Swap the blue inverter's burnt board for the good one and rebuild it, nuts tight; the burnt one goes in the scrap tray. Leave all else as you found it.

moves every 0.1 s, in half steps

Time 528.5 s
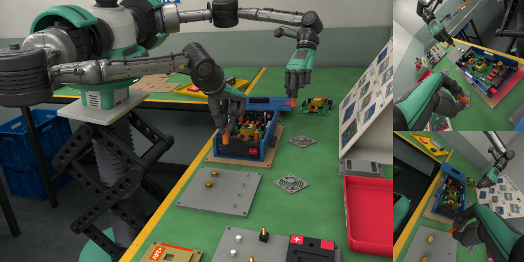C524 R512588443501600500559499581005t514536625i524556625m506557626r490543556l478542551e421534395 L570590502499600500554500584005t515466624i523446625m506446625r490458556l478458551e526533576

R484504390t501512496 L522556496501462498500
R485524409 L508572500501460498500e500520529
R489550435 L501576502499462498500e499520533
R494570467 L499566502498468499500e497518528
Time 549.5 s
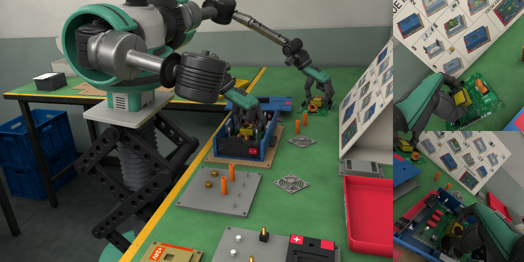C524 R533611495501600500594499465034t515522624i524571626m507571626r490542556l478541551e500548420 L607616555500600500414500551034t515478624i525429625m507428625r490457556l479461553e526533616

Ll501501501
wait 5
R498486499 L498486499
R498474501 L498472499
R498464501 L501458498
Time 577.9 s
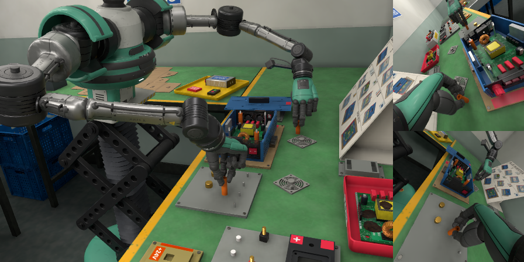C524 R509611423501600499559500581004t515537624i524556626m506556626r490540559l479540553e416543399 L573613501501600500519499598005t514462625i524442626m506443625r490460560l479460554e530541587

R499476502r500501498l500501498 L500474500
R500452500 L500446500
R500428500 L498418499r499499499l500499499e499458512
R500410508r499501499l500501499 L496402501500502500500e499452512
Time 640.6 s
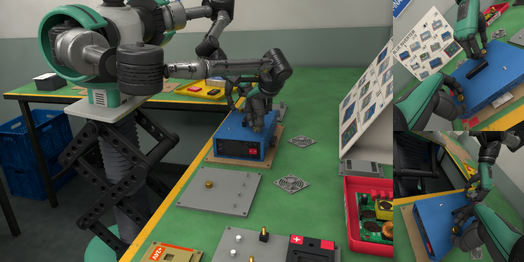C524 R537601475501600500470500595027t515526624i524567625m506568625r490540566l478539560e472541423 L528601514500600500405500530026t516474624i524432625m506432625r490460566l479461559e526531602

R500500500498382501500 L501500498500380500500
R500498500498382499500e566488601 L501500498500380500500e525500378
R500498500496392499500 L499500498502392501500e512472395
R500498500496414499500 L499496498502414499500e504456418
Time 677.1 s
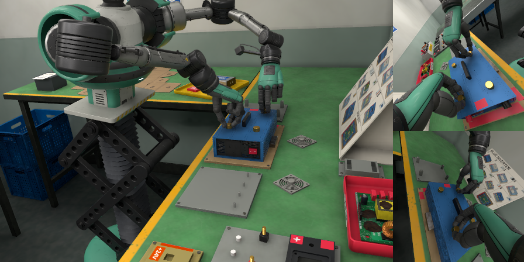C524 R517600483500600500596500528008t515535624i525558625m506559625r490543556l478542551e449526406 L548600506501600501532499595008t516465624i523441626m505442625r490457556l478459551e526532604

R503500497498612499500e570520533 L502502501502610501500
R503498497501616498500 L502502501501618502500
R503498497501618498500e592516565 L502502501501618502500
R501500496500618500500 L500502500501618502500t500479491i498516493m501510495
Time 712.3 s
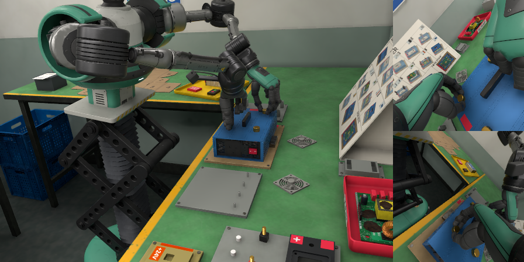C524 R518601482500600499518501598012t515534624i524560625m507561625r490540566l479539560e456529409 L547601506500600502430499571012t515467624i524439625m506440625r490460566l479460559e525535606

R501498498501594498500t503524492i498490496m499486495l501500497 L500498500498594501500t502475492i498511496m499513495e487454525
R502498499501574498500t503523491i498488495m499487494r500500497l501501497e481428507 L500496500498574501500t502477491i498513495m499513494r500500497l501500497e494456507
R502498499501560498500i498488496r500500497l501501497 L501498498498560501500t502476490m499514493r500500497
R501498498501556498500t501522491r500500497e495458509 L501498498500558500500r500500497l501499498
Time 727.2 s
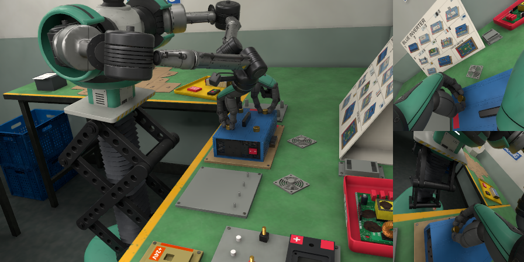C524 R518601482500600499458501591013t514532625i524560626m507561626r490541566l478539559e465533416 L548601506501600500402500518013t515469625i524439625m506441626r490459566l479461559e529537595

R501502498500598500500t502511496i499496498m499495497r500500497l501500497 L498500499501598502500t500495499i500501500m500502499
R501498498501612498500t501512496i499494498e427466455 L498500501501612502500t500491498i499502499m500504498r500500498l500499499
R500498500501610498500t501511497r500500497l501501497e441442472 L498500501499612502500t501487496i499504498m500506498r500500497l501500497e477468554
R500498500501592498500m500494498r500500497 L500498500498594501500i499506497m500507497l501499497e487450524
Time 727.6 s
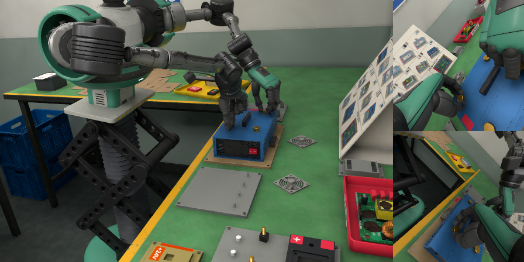C524 R518602482500600499528501596011t515534624i524561625m506561625r490540563l479539556e453526408 L547602506500600502437498578011t515466624i523439625m506441625r490459564l479461558e524533607

R502498501502572499500r500500497l501501498 L500498500498572501500i499506498r500500497
R501498498501562498500m500495498r500500497l500500498 L500496500498560499500r500500497l501500498e498480499
R500498500500558500500e497458510 L500498500500558500500t500490497l500500498
R498498499500560500500r500501497l500500498e494500498 L500498500500560500500r500500497l500500498
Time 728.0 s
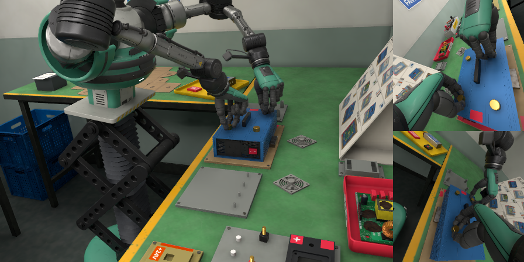C524 R518601482500600499567501574011t515534624i524561625m506560625r490540560l479540554e451514410 L547602506501600501479499598010t516466624i523440625m506442625r490459561l479461555e524527608

R500500500500564500500e486548482 L500498500502564501500e505512495
R500500500501568498500e491570481 L500498500502566501500r500499497l500499498
R501500498500576500500r500501498l500501499e506570491 L500498500501574502500
R502498499500594500500 L500498500501592502500e521542448
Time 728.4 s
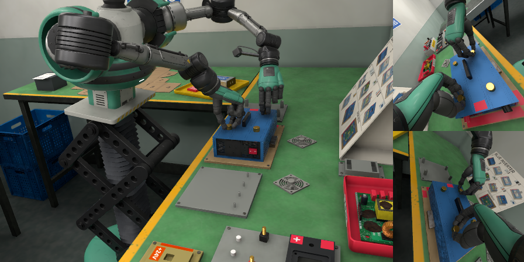C524 R517602482500600500593500536011t515534624i524561625m506560625r490541557l479540552e449525406 L548601506500600501524499597010t516466624i523440625m506442625r490459558l479460553e526531604

R502498499499610498500 L500498500499610502500r499499498l500499498
R502498499499616498500i498493498r499501499l500501499 L500500500499618502500
R502498499499618498500e593522563 L500498500500618500500e521514394
R501498498500618500500 L500498500502618501500
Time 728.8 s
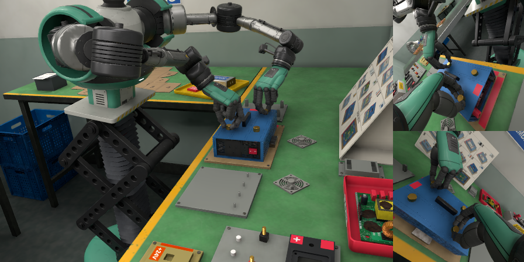C524 R518602482500600500592500460011t515533624i524560625m506559625r490543556l478542551e464531415 L548601506500600500585500552010t516466624i523440625m506442625r490458556l478459551e531538587

R501498498498618499500e582522578 L500498500502618501500e507496384
R500500500498618499500i499495498m500498499e577494583 L500500500502618501500
R500498500498610501500e565462582 L500498500502610499500
R501498498498590501500e544454566 L500498500502588499500
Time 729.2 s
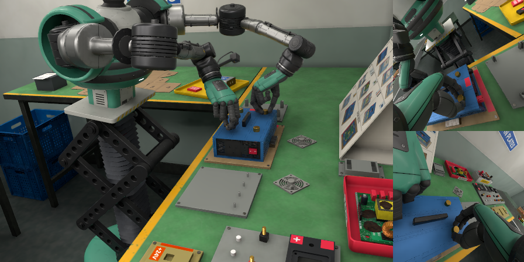C524 R518602483501600500536500407012t515533624i524559625m506559625r490543556l478542551e478531430 L548602506500600499597500475010t516466624i523440625m506442625r490458556l478459551e531538566

R499498498499562502500e524464542 L500498500502560499500
R499498498500532500500 L500498500502530499500t498492498i500504499m500505498r500499500
Lt498494498i500503499m500504498
Lt498493498
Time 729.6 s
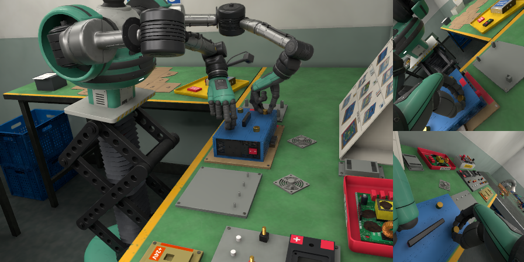C524 R518602483501600500509499400012t514533624i524559625m506559625r490543556l478542551e482527436 L548602506500600500587500450011t515467624i524440625m506442625r490457556l478459551e530537561

hold
Rt501510497i499496499 Lt499494498
Rt500504499i500498500m500499500e499488502 Lt500498500i500501500m500502500
Rt500499500i500501500m500501500 Lt500501500i500499500m500499500
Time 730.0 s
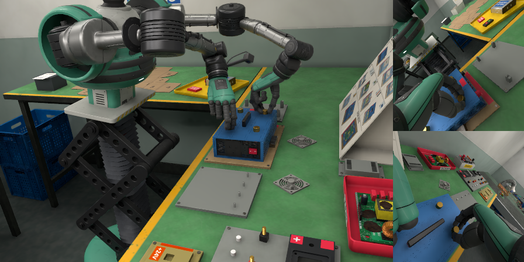C524 R518602483501600500509499400012t514532625i524559625m506559625r490543556l478542551e482526436 L548602506500600500587500450011t515467624i524440625m506441625r490457556l478459551e530537561

R499498498499498502500t500499500e500478506 Lt500501500i500499500
R501500498499496502500t500499500i500502500m500502500e500478506 L499500502500496500500t500502500i500498500m500498500
R501498498500484500500t500499500i500503500m500503500e496478499 L499500502500484500500t500502500i500498500m500498500
R498500499502468501500t500497500i500505500m500505500 L499500502500468500500t500504500i500496500m500495500
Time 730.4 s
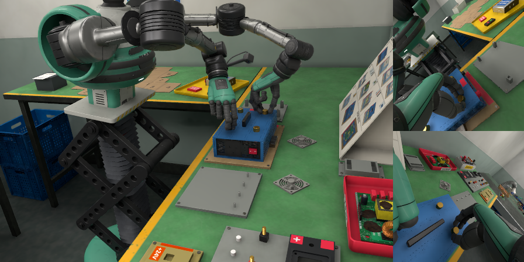C524 R518601482501600499513499401018t514529625i524562625m506562625r490543556l478542551e481523437 L548602506500600500589500454016t515469624i524438625m506439626r490457556l478459551e530537561

R498500499501436502500t501496499i500505500m500506500r500497503l500499501e478474473 L500500500501436498500t500505500i500495500m500493500r500502504l501502503
R500498500499406502500i500504500r500498506l501498505 L500498500499406498500r500501504l500502505
R500498500500388500500t500499500r500499505l500498504 L499498502498388499500r500500505l500501504e505502595
R498500499500384500500r500500503l500500504 L498498501498382499500r500501505l500500502
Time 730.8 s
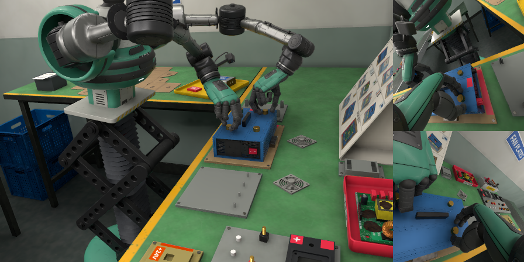C524 R518602482500600500565500424027t515526624i524567625m506567625r490540561l478540555e475517429 L548602506501600501600499509026t515474624i524433625m506433625r490458560l478460555e531538574

R500498500500382500500i500501500r500500502l501499504 L500498500498382499500r500501505l501500502e491494616
R498500499500382500500r500500502l501499504 L498500499496382499500r500501503
R500498500500382500500r500500502 L499498502496382499500r500500502l500500502e479482608
R498498499502384501500r500500502 L498498501496382499500l500500502
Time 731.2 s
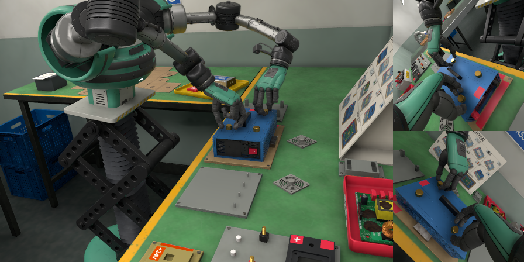C524 R517602482500600499600500495027t515526625i524568625m506568625r490540564l479539559e459514415 L548601506501600501562499579026t515474624i524433625m506432625r490460565l479461557e529536595

R501498498502400501500r500500502e446472477 L498498501496398499500
R501498498502420501500r500500502 L498498499496420499500e482462543
R501500502502432501500 L500498500499434498500l501500501
R501500502502438501500m501504501 L499500502498440499500
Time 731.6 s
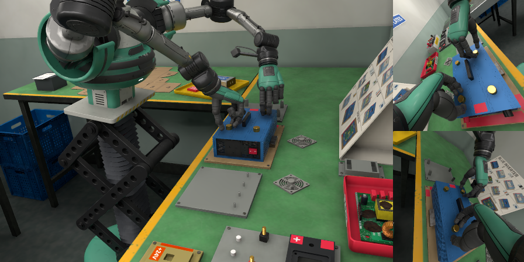C524 R517602482500600499585501553026t515526625i524568625m506566625r490540566l479539559e453506414 L548601506501600501505499600026t515474624i524433625m506432626r490460566l479461559e525529606

R504500499502450501500e519444543 L498500501498450499500e494468509
R507496498501464498500 L498498501498462499500
R504498501501470498500 L499498498500468500500e498492501
R498500499500468500500m500499500 L499502498500468500500e498510506
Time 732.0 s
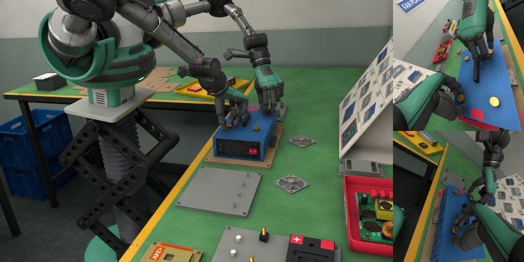C524 R518601482501600499566500575027t515526625i524568625m506568625r490540566l479539559e454503416 L547601506500600500476500597026t515474624i524433625m506432626r490460566l479461559e523525607

R498500499500468500500e483582454 L499500498500468500500e500516506
R498502499499468502500 L499502502500468500500e500522506
R501498498500468500500 L499498502500470500500
R500498500500454500500e500572484 L498500501500454500500e501534502
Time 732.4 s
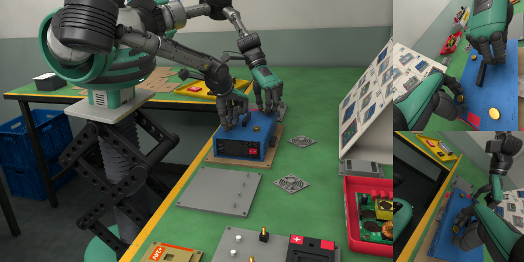C524 R518602482500600499548500588027t515526625i524568625m506567625r490540566l479539559e452517409 L547602506500600500455500590026t515474624i524433625m506432626r490460566l479461559e523528608

R500498500500426500500 L498500499500426500500e506552493
R500502500499402502500 L498502499500400500500
R502500501500388500500 L501500498499388498500
R501500502500392500500 L502500499499392498500
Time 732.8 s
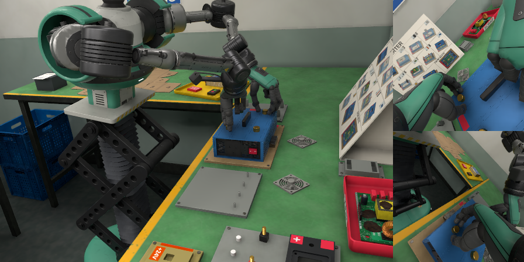C524 R518601482500600499489501599027t515526625i524568625m506567625r490540566l479539559e459531411 L547602506500600500412500548026t515474624i524433625m506432626r490460566l479461559e526537603

R499500502500410500500e560516545 L501500498501412498500
R498500501500438500500 L498500499501440498500
R498498499500470500500 L498500499502470499500
L498502501502490501500
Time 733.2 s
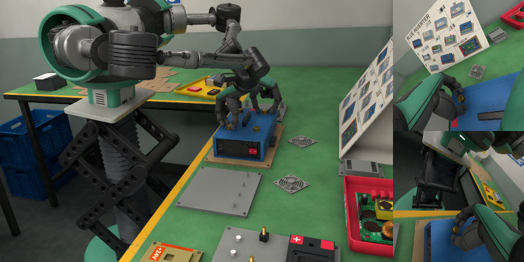C524 R518601482501600500446500584027t515526625i524568625m506567625r490540566l479539559e468533418 L547602506501600500400501504026t515474624i524433625m506432626r490460566l479461559e529539592

L498500499
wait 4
L500502500
hold
hold
Rt500503500i500499500m500499500 Lt500498500i499502500m500502500
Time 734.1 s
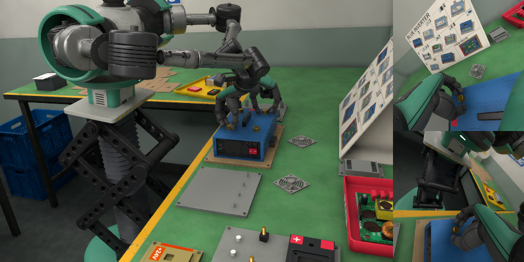C524 R518601482501600500446500584027t515526625i524568625m506567625r490540566l479539559e468533418 L547602506500600500400500504026t515474624i524433625m506432626r490460566l479461559e529539592

Rt500506500i500496500m500496500 Lt500495500i499505500m500505500
R502500501500502500500i500496500m500496500 L500500500500502500500i500505500m500505500
R502500501500508500500t500505500i500496500m500496500 L500500500500508500500t500494500i500505500m500506500
R500500500500520500500t500505500i500496500m500496500 L500502500500520500500t500495500i500505500m500506500
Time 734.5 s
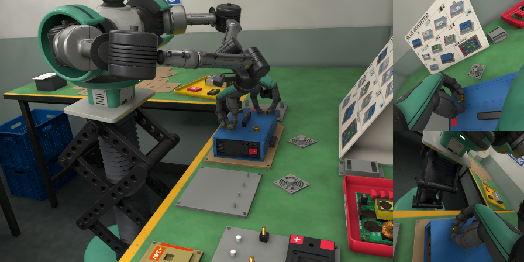C524 R518601482501600500448500585016t515532625i524564625m506563625r490540566l479539559e468533418 L547602506500600500400500506017t515470625i524438625m506438626r490460566l479461559e529539592

R498500499500538500500t500505500i500496500m500496500 L499502502500538500500t500495500i500505500m500501500
R498500499500570500500t500500499i500495500m500495500e454484465 L499502502500570500500t500495500i500506500
R501500498498598499500t501503499i500499500m500499500 L499502502502598501500t499497499i500502499m500503499
R501500498501612498500t502508498i499499499m500498499r500500499e429464456 L499502504502612501500t500493497i499503498m500507497r500500498l500500499e471480575
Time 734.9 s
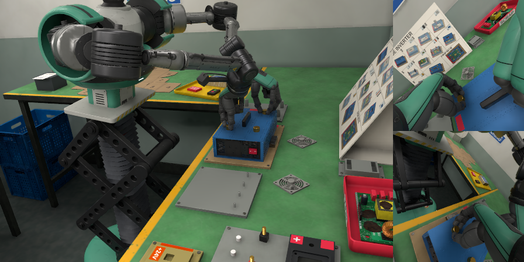C524 R518601482500600499489501599013t514533625i524560626m507561626r490540566l479539559e459530412 L547602506500600501412500547012t515467625i524441626m506439626r490460566l479461559e526538602

R501500498501612498500t502512497i499497499m500496498r500500497l500501498e439446473 L499502502501612502500t501489496i499505498m500508497r500500497l500500497e479464552
R501498498502594499500t501513496i499494498m499495497l501500497e464432488 L499500502499596502500i499506498e487452525
R500498500501572498500r500500497l501501497 L499500502498574501500t500490497r500500497l501500497e494458507
R500498500501560498500r500500497l501501498e494438513 L501500502498560501500r500500497
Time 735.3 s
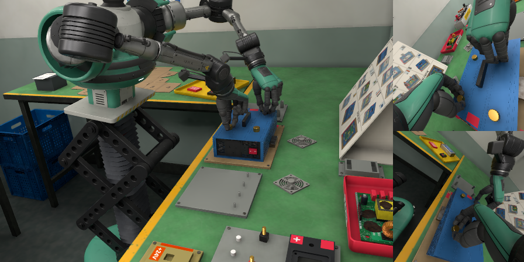C524 R518602482500600499552501586010t515536624i524561625m506560625r490540563l479539557e451518408 L547602506500600501460499591011t516466624i524442625m506440626r490460563l479460556e523530609

R500498500500558500500i498493498r500500497l501500498e497464510 L502500501500558500500l501499498
R499500502502560501500r500500497l500500498e491508494 L502500501500560500500r500500497l500500498
R502500501500564500500t501509497i499494498m500496499l500500498e488546482 L502500501502564501500e503510497
R502498501500568500500t501511497i499494498r500501497l500500498e493568481 L502500501502566501500r500499497l500500498
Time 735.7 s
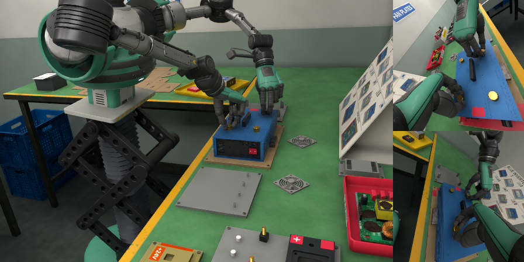C524 R517602482500600500581500558010t514535624i524561625m506560625r490540560l479540554e449518408 L547602506501600501500499600011t516467624i524442625m506440626r490460559l479460554e524531607

R502498499500576500500l500501498e503570488 L502500501502576501500
R502500499501594498500r500501498l500501498 L502500501501594502500
R502498499499610498500e562530529 L502500501501610502500r499499499l500499499
R504498499499618498500 L502500501501616502500t498491497m500505498
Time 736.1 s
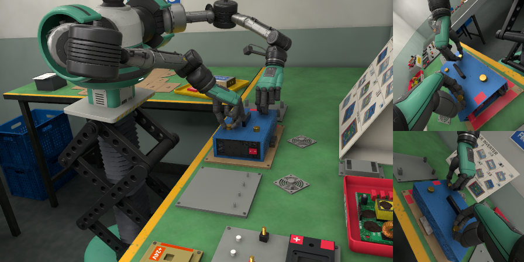C524 R517602482500600500600500500010t514535625i524561625m506560625r490541557l478541552e454529409 L548601506501600501558499582011t517467624i524441625m506441625r490459557l479460552e528537597

R504498499498618499500r500501499l500501499e596520566 L500500500501618502500t497492498i499504499r500499499l500499499
R503500497498618499500 L500500500502618501500m500503499r500499499l500499499
R501500496498618499500e583522576 L500500500502618501500i499506498e503500389
R501500498498618499500t505514496i499496499r499501499e575492583 L499502502502618501500t495491497m500503499r500499499
